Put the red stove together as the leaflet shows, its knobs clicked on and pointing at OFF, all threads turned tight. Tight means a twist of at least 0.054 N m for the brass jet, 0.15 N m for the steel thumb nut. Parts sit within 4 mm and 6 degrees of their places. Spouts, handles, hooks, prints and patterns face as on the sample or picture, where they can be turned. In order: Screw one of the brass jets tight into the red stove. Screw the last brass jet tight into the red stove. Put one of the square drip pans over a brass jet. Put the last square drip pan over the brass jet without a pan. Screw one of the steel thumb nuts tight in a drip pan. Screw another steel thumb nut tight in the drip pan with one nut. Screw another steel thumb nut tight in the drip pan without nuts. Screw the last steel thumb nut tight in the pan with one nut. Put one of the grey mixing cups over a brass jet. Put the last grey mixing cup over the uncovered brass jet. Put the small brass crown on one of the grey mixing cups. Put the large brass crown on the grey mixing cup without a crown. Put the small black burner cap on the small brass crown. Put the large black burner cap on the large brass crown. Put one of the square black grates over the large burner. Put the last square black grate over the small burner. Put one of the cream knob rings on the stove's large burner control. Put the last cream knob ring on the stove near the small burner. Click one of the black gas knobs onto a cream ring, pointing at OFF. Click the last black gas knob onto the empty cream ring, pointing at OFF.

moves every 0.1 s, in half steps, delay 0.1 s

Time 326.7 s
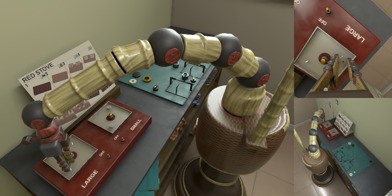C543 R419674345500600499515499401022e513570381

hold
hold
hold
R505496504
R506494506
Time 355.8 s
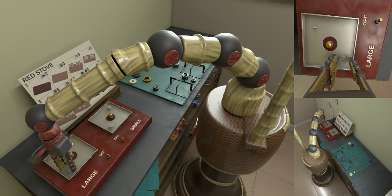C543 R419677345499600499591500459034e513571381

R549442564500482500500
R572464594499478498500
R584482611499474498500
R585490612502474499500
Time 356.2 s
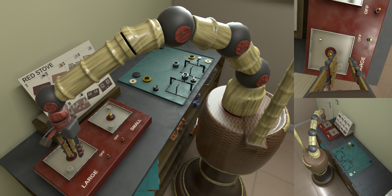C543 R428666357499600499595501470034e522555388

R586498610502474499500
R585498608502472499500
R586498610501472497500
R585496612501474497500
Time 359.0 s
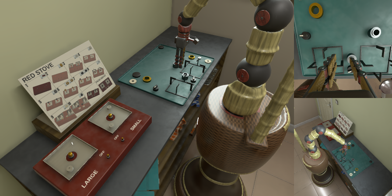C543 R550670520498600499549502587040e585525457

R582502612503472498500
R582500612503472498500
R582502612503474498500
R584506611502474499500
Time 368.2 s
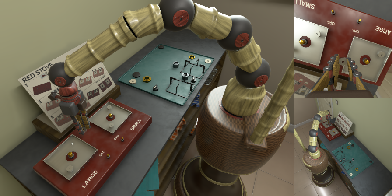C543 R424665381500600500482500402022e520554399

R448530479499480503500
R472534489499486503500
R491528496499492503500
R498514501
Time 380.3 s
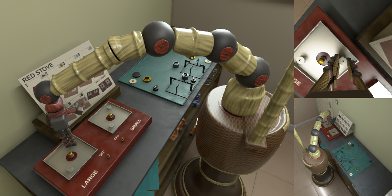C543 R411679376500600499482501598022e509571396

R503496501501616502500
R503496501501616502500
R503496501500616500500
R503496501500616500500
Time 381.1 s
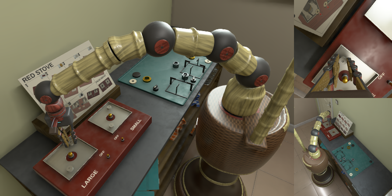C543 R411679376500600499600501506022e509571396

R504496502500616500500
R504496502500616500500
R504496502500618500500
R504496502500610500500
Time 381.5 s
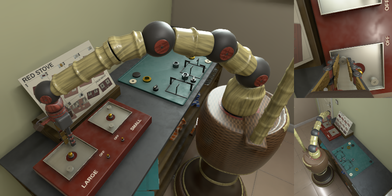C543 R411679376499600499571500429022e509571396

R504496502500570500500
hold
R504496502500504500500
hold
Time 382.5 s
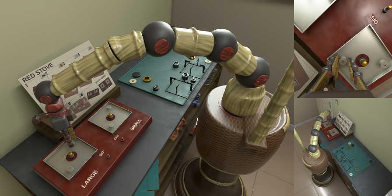C543 R411679376499600499536499407028e509571396

R504496502500492500506
R504492502500452500500
R503490501500410500500
R503490501500388500500
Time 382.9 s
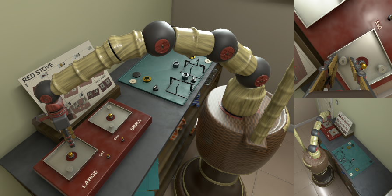C543 R411679376499600499556500417037e509571396

R503492501500384500500
R503494501500384500500
R503494501500384500500
R503496501498384501500
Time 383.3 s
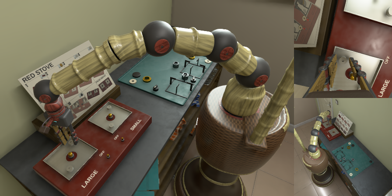C543 R411678376500600500599500486037e509571396

R503496501498384501500
R504496502500384500500
R504496502500382500500
R504496502500382500500
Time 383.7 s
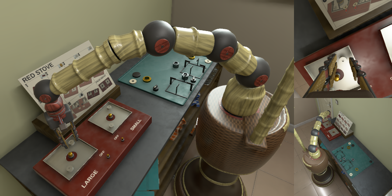C543 R411678376499600499576501565037e509570396

R504496502500384500500
R504494500500384500500
R504496500500384500500
R503496501500384500500
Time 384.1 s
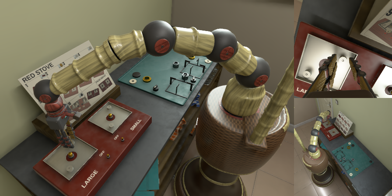C543 R411678376500600499501501600037e509570396

R504496502500384500500
R504496502500384500500
R503496501498384501500
R503496501498384501500
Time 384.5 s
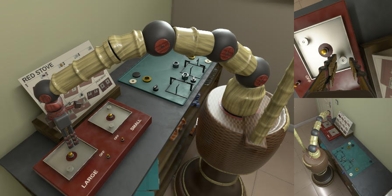C543 R411678376500600500425500567037e509570396

R504496502500384500500
R504496502501382502500
R503496501500382500500
R503494501500384500500
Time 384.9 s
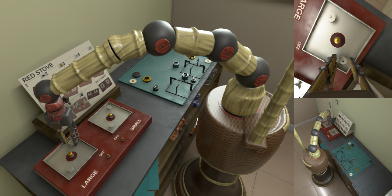C543 R411678376499600499401499487037e509570396

R504496502500384500494
R503496501498384501500
R503496501500384500500
R504500502500384500500
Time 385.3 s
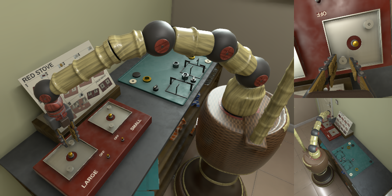C543 R411678376500600499444499417036e509570396

R503502501500392500478
R503502501498430501500
hold
R504496502
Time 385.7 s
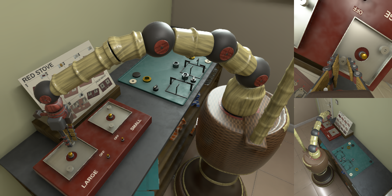C543 R411679376500600499503499400023e509571396

hold
hold
hold
hold
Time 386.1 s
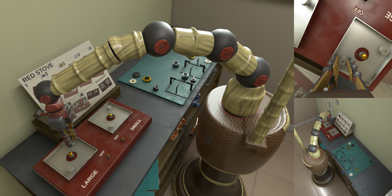C543 R411679376499600499503499400022e509571396

R504496502501506502500
R504496502500546500500
R504496502500590500500
R504496502500612500500
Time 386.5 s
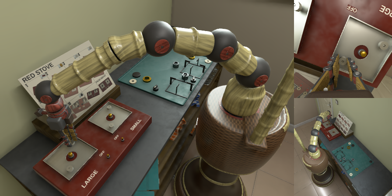C543 R411679376499600499481499402022e509571396

R504496502502616499500
R504496502500616500500
R504496502500616500500
R504496502500618500500
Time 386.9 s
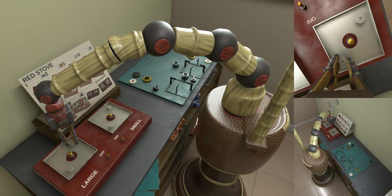C543 R411679376499600499414499449022e509571396

R505496501500618500500
R505496501500616500500
R505496501500616500500
R505496501500616500500
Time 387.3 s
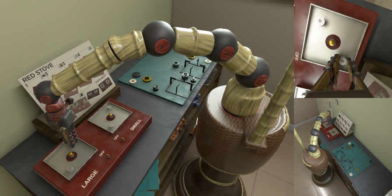C543 R411679376499600499405499531022e509571396

R505496501500616500500
R505496501500618500500
R504496500500618500500
R504496500500616500500
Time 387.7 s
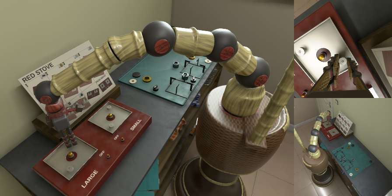C543 R411679376499600500461500592022e509571396

R504496500500616500500
R504496500498616501500
R503496501498616501500
R503496501500618500500
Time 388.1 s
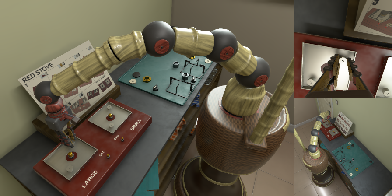C543 R411679376499600500543501590022e509571396

R503496501498618501500
R503496501498616501500
R503496501500616500500
R503496501500616500500
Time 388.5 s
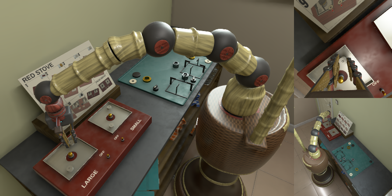C543 R411679376500600500596500527022e509571396

R503496501500616500500
R503496501501618502500
R503496501501618502500
R503496501501616502500
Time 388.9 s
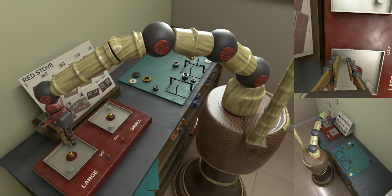C543 R411679376500600500584500445022e509571396

R504496502501608502500
R504496502501570502500
hold
R504496502500504500500
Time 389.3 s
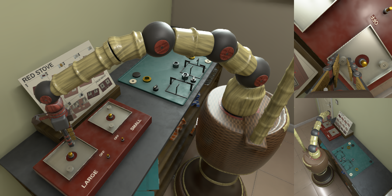C543 R411679376499600499536499407022e509571396

hold
hold
R504496502500500500510
hold
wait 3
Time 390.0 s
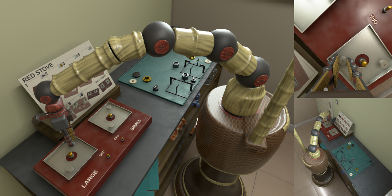C543 R411679376500600499535499407023e509571396

hold
R503496501500492500505
R503492501500452500500
R503490501501410502500
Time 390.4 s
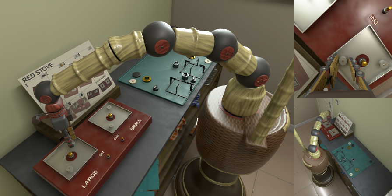C543 R411679376500600499537499407034e509571396

R503490501500388500500
R503492501500384500500
R504494502500384500500
R504496502500384500500
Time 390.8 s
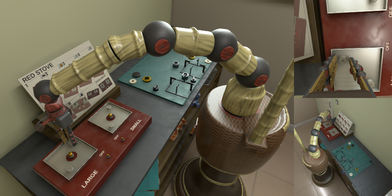C543 R411678376500600500590500456037e509571396

R504496502500384500500
R503496501500384500500
R503496501500384500500
R504496502500382500500
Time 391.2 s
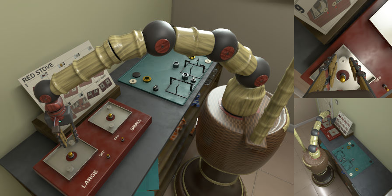C543 R411678376499600500592501538037e509570396

R504496502500382500500
R504494502500384500500
R504496500500384500500
R504496500500384500500
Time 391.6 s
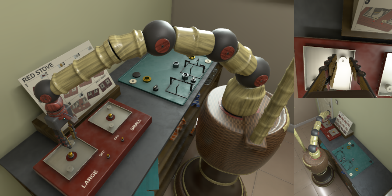C543 R411678376499600500532501595037e509570396

R503496501500384500500
R504496502500384500500
R504496502500384500500
R504496502500384500500
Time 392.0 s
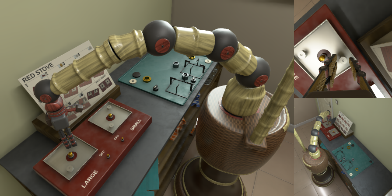C543 R411678376499600499450500587037e509570396

R503496501500384500500
R503496501500382500500
R503496501500382500500
R503496501501384502500
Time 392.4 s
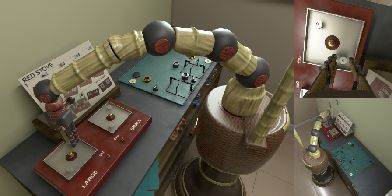C543 R411678376500600499402500519037e509571396

R503496501501384502500
R504494502500384500494
R504496502500384500500
R504496502500384500500
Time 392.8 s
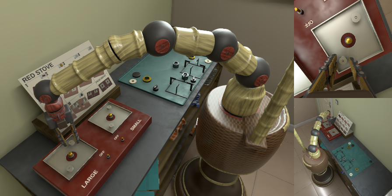C543 R411678376499600500421499439037e509571396

R503500501500384500500
R503502501500392500500
R503502501500430500475
Re490510499
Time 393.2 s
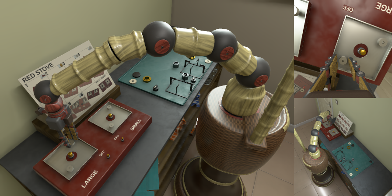C543 R411679376499600500491500400030e509571396

R505496501498496501500
hold
hold
R504496502
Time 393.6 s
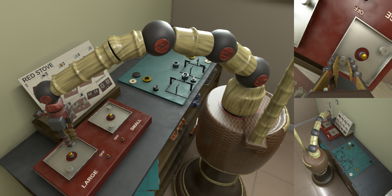C543 R411679376499600499503499400022e509570396

hold
R504496502500508500500
R504496502500546500500
R504496502500586500500
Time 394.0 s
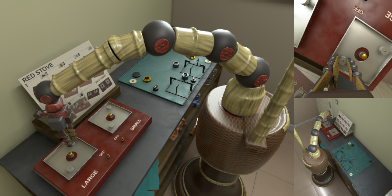C543 R411679376499600499501499400022e509570396

R504496502500608500500
R505496501500612500500
R505496501500612500500
R505496501500612500500
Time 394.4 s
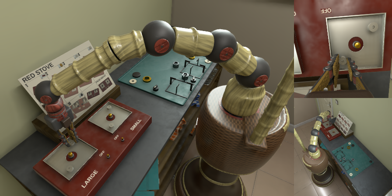C543 R411679376499600499436499423022e509570396

R505496501499614498500
R504496500499616498500
R504496500500616500500
R504496500500616500500
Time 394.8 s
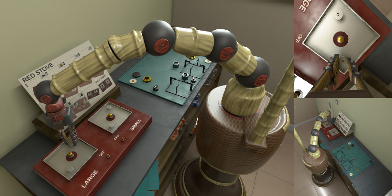C543 R411679376499600500400499493022e509570396

R505496501500616500500
R505496501497614499500
R504496500498614501500
R502496499500616500500
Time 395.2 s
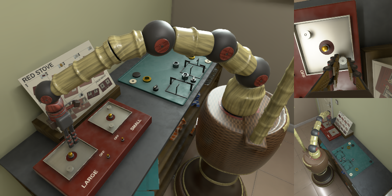C543 R412679376499600500427500568023e509570396

R504496500499616498500
R504496500497614499500
R503496501498614501500
R501496502500616500500
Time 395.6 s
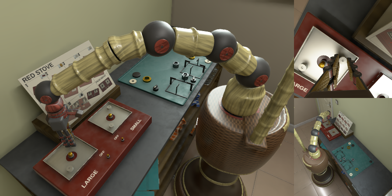C543 R412679376499600499500501600023e509571396

R504496500500614500500
R503496501500614500500
R501496502498614501500
R502496503498616501500
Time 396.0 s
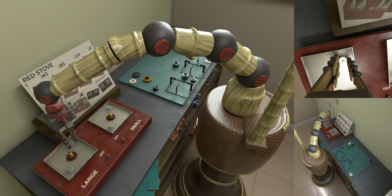C543 R411679376500600500572500569023e509571396

R503496501501616502500
R503496501501616502500
R504496502500616500500
R505496504498610501500
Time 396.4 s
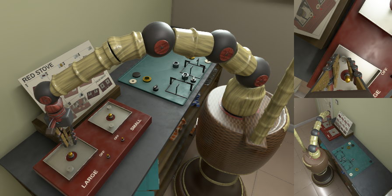C543 R411679376499600500600501494023e509571396

R503496501500570500500
R504494502501528502500
hold
hold
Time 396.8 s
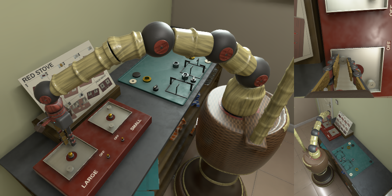C543 R411679376500600499584500445022e509571396

R504494502500500500512
hold
hold
hold
hold
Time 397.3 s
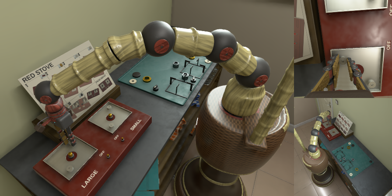C543 R411679376499600499584500445025e509571396

hold
hold
hold
hold
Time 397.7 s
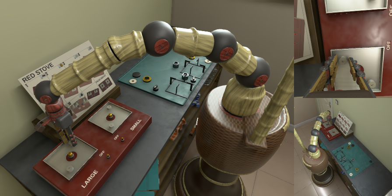C543 R411679376499600499584500445034e509571396

R504482502
R506466503500500500525
R514444512500498500500
R530436527500496500500
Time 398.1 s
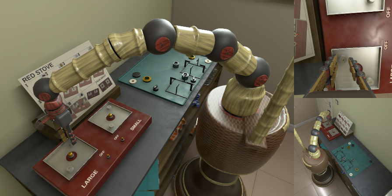C543 R412675376500600499584500445034e510569396

R558444554500492500500
R585462580500488500500
R598482595500486500500
R601490596500486500500
